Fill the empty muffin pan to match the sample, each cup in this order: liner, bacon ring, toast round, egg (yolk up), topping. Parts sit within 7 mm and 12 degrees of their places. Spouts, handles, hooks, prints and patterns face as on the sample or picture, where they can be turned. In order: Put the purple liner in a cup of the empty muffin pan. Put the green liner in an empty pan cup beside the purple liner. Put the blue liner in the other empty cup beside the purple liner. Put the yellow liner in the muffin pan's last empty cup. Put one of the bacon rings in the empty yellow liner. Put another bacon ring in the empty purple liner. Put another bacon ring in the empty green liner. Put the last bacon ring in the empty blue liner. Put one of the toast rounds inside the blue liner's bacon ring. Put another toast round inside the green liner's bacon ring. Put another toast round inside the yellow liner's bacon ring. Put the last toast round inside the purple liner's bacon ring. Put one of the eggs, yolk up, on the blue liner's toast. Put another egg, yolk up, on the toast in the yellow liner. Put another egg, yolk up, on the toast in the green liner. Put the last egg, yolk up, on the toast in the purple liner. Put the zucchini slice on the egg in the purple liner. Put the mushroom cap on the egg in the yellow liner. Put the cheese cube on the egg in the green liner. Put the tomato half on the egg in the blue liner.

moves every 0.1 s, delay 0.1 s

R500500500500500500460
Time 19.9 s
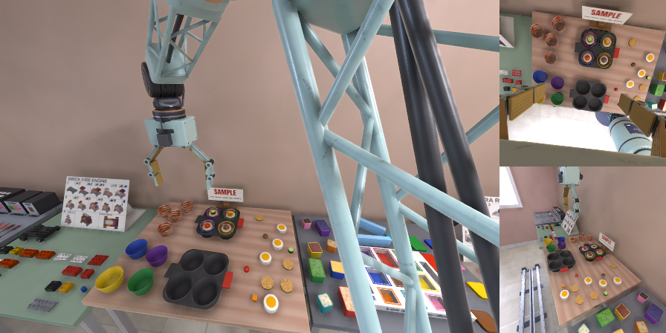C526 R441582377500600500599500488176e510462289

R498502500500500500460
R496506499500500500460
R491514498500500500460
R487521496500500500460
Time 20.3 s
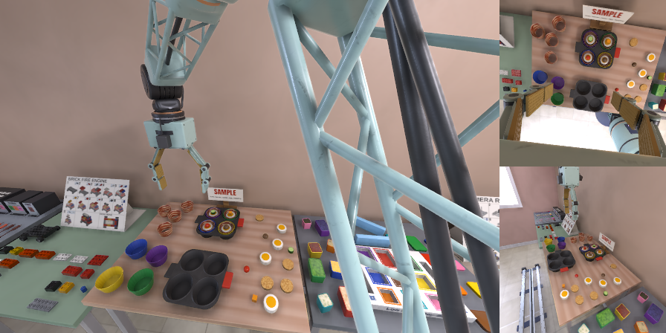C526 R439584377500600500599500488140e509463289

R482530495500500500460
R478535495500500500460
R475540494500500500460
R474542493500499501460
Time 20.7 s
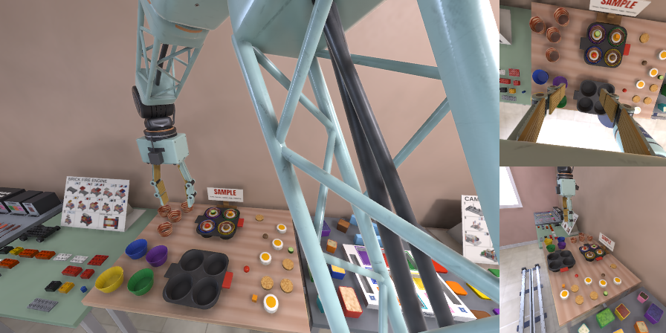C526 R431598375501600499599499488084e502466292

R474543493501500501460
R473543493501500501460
R472544493501500501468
R473543494
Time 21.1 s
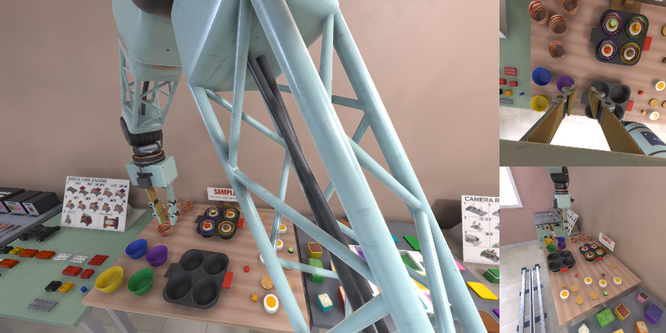C526 R421615372502600500599498488034e491473298

R474542494500500502500
R474542494
R476537494
R480531495
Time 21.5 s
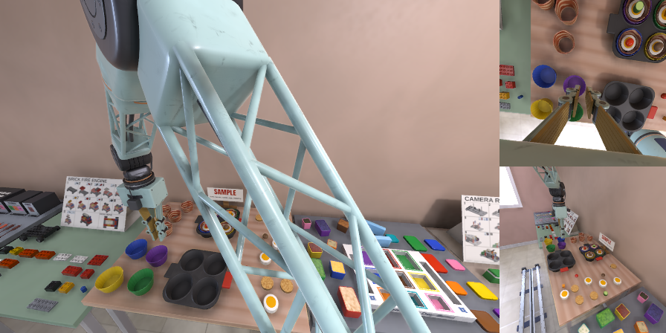C526 R408636369502600499599498489016e479483303

R485523496
R490516498
R495508499
R498504499
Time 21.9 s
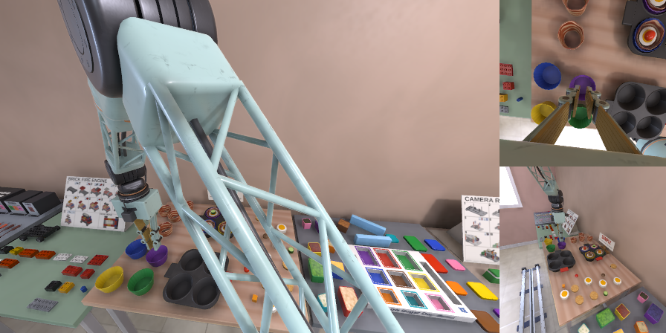C526 R402645368501600500599499489016e471489305

hold
hold
hold
R500507500
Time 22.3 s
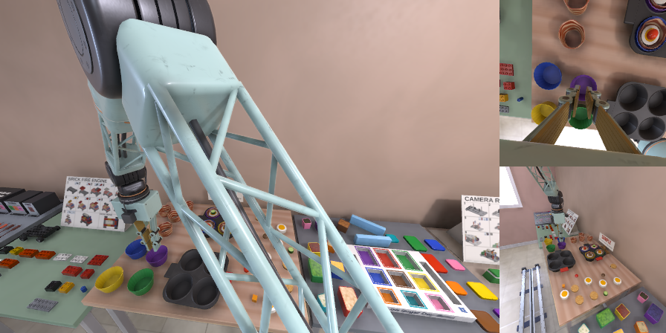C526 R401646367500600500599500489016e471489306

R501516500500499500500
R501526501
R501530501
R501527500
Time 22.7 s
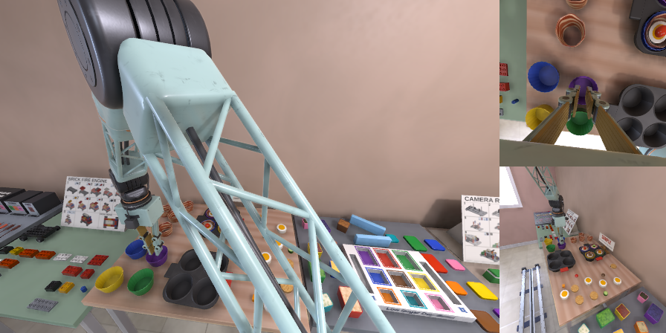C526 R402654368500600500599500489016e469492308

R500520499
R500510500
R500504500
R500501500
